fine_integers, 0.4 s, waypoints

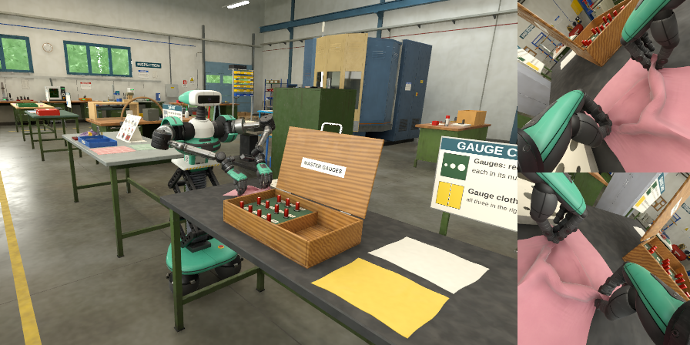R 610 -72 30, 8 5 -100, 89 45 9, 0, tips 16 31 124, 21 46 124, 6 44 124, -13 47 122, -27 49 109. L 596 86 30, 9 -3 -100, -95 28 -9, 0, tips 14 -35 123, 21 -42 123, 6 -45 125, -13 -47 122, -28 -49 110. Base. Camera 1952 -1082 573, -74 62 -25, 64 77 3
61029,-7234,3009,16154,26463,1254,0,1599,3145,12366,2085,4594,12416,643,4411,12434,-1260,4695,12160,-2715,4906,10915,59641,8587,3034,-18429,24740,-1176,0,1430,-3546,12282,2096,-4214,12264,568,-4522,12456,-1260,-4690,12158,-2802,-4950,10962,0,0,0

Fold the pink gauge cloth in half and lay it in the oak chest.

61076,-7223,4910,16168,26460,1249,0,1799,5745,11366,1931,3159,11760,519,3902,12168,-1255,4764,12142,-2707,4902,10915,59601,8613,4919,-18424,24744,-1162,0,1802,-5873,11277,1867,-3169,11727,514,-3923,12139,-1260,-4683,12159,-2791,-4946,10962,-9,-4,-1
